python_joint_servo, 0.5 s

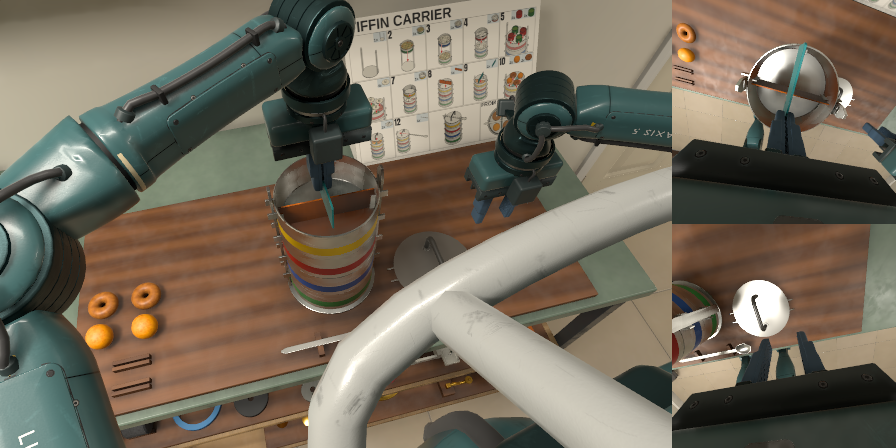R joints 105 59 -104 114 -84 86 60, 415 -254 194, 1 0 -100, -11 -99 0, 36. L joints 113 10 -97 76 113 -93 -119, 475 -2 315, 0 0 -100, -7 -100 0, 1. Torso joints 454. Base. Camera 129 99 748, 52 -18 -83, -35 -94 -2
right.servo_j([1.840, 1.028, -1.821, 1.993, -1.458, 1.496, 1.053])
right.gripper.move(0.036)
left.servo_j([1.975, 0.171, -1.687, 1.329, 1.970, -1.630, -2.070])
left.gripper.move(0.001)
torso.move(0.454)
base.move(0.000, 0.000, 0.000)

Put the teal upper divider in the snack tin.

left.servo_j([1.954, 0.147, -1.684, 1.318, 1.952, -1.615, -2.102])
left.gripper.move(0.000)
